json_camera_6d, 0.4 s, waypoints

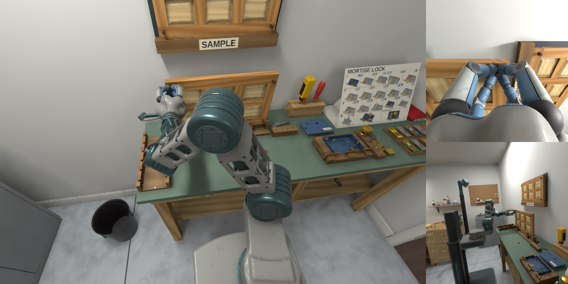R -162 -196 722, -15 -74 66, 70 -55 -46, 10, tips 0 -13 158, 15 0 158, 0 15 158, -14 0 158. Base. Head -9 49. Camera 657, 0 -66 -75
{"arm": {"position": [-0.162, -0.196, 0.722], "rotation": [-0.702, -0.388, -0.598, 0.697, -0.548, -0.462], "gripper": 0.010, "thumb": [0.000, -0.013, 0.158], "index": [0.015, 0.000, 0.158], "middle": [0.000, 0.015, 0.158], "ring": [-0.014, 0.000, 0.158]}, "base": [0.000, 0.000, 0.000], "head": [-0.149, 0.848]}

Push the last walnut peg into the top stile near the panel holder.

{"arm": {"position": [-0.162, -0.196, 0.722], "rotation": [-0.702, -0.388, -0.598, 0.697, -0.549, -0.462], "gripper": 0.019, "thumb": [0.000, -0.018, 0.157], "index": [0.020, 0.000, 0.157], "middle": [0.000, 0.019, 0.157], "ring": [-0.019, 0.000, 0.157]}, "base": [0.000, 0.000, 0.000], "head": [-0.150, 0.848]}
